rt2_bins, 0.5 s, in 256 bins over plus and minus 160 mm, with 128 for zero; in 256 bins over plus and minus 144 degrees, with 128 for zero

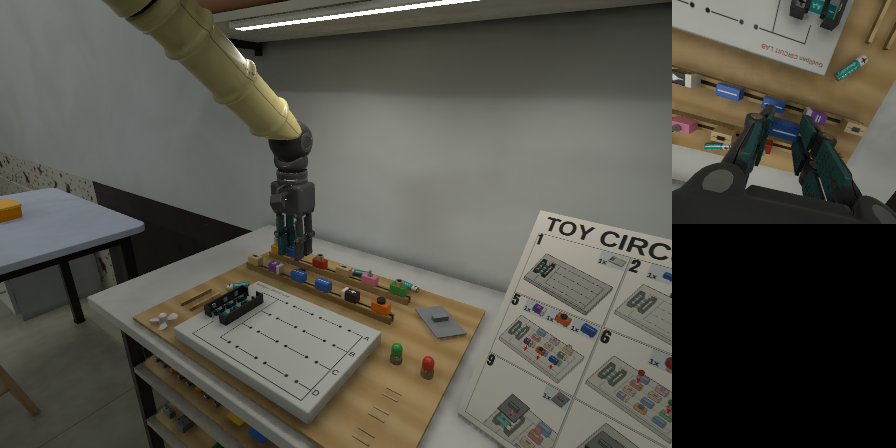R 886 -424 894, 1 0 -100, 46 89 0, 33. Camera 197 -602 1213, 93 12 -35, 13 -99 1

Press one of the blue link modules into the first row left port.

0 47 115 120 128 128 128 201
